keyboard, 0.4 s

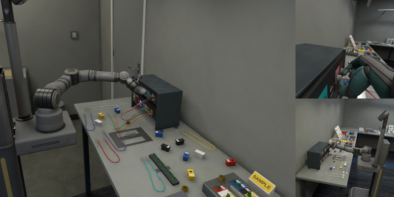R 47 518 1329, 69 72 13, 35 -17 -92, 5, tips 15 24 91, 15 48 93, 5 36 62. Base. Camera 706, 2 36 93, 100 -5 0

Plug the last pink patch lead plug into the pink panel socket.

> x5 thumb 1 15 -7 index 3 -10 -8 middle 0 0 -2
